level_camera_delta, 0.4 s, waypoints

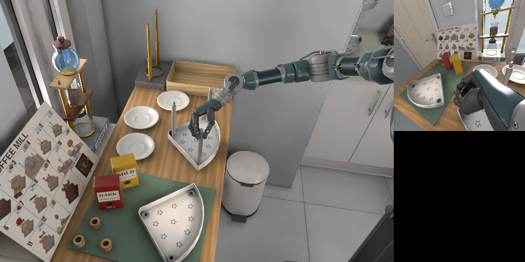R 58 831 859, -4 68 -74, -100 -1 4, 6, tips 13 35 123, 22 54 125, 0 58 126, -13 49 122, -27 52 109. Base. Camera 993, 4 69 73, 100 -5 0

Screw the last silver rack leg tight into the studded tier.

R500504505500511500494t507534483i497477488m505482490r500500500l500500500 B500500500
